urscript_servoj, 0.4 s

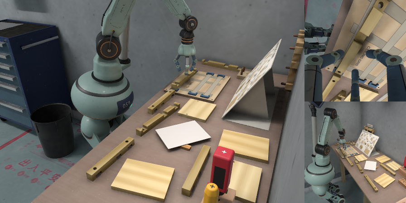R joints -41 13 124 -9 37 49, 277 253 86, -1 0 -100, 100 -2 -1, 54, tips 0 -36 147, 30 18 147, -30 17 146. Torso joints 260. Base. Camera 769 -968 620, -44 76 -48, 87 49 -2
servoj([-0.7142, 0.2319, 2.1588, -0.1596, 0.6498, 0.8598])
rq_move(158)
set_thumb([0.000, -0.036, 0.147])
set_index([0.030, 0.018, 0.147])
set_middle([-0.030, 0.017, 0.146])
set_torso([0.260])
set_base([0.000, 0.000, 0.0000])

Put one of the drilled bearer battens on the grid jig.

servoj([-0.7258, 0.3043, 2.1717, -0.2199, 0.5830, 0.9299])
rq_move(157)
set_thumb([0.000, -0.036, 0.146])
